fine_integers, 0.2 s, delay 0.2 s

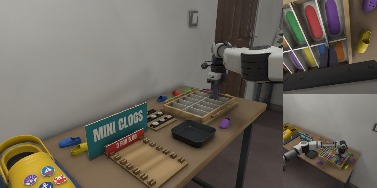R 697 -480 40, 0 0 -100, -37 -93 0, 2. Base. Camera 632 492 385, 40 -85 -33, -91 -41 -3
69714,-47984,3963,30844,-5935,1,212,0,0,0

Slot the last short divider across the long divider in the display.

69710,-47981,3622,30844,-5943,63,1611,1,0,0
